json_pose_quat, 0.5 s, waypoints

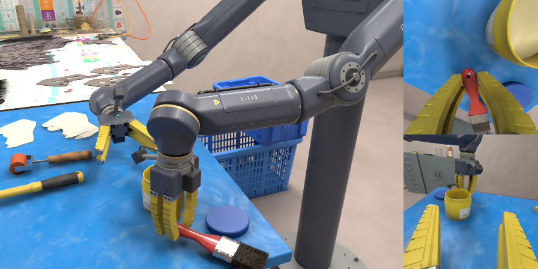R 734 -92 91, 21 96 -17, 98 -22 0, 110. L 761 143 30, 3 -2 -100, -93 -38 -3, 25. Camera 1077 643 523, -55 -71 -44, -79 61 0
{"right": {"position": [0.734, -0.092, 0.091], "rotation": [0.402, -0.596, -0.481, -0.502], "gripper": 0.110}, "left": {"position": [0.761, 0.143, 0.030], "rotation": [0.003, -0.830, 0.558, -0.018], "gripper": 0.025}}

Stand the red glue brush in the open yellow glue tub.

{"right": {"position": [0.734, -0.093, 0.091]}, "left": {"position": [0.767, 0.077, 0.163], "rotation": [0.050, -0.843, 0.468, -0.260], "gripper": 0.001}}
